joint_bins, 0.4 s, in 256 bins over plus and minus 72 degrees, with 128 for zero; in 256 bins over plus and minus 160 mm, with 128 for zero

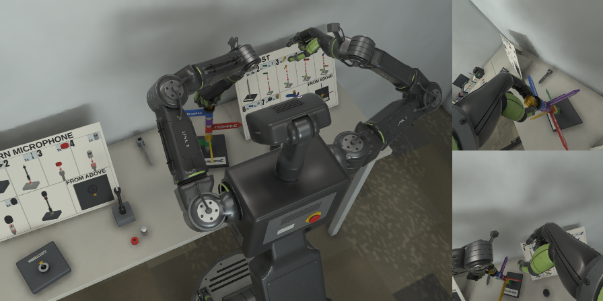R joints 92 79 -40 133 -89 79 -79, 382 -223 498, 33 70 -64, 90 -43 0, 26, tips 15 18 124, 15 76 126, 6 43 74, -10 40 66, -21 39 60. L joints 115 -1 -106 83 101 -111 152, 450 9 300, 0 0 -100, -25 -97 0, 21, tips 16 -27 124, 23 -63 126, 6 -63 125, -10 -40 63, -21 -40 57. Torso joints 460. Base. Camera -491 480 1590, 48 -28 -83, -44 -90 5

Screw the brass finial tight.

128 128 128 128 128 128 128 69 128 128 128 128 128 128 128 128 128 128 128 128 128 128 128 135 148 129 166 98 161 74 15 128 125 126 128 131 127 128 130 127 128 128 126 128 128 126 128 128 128 128
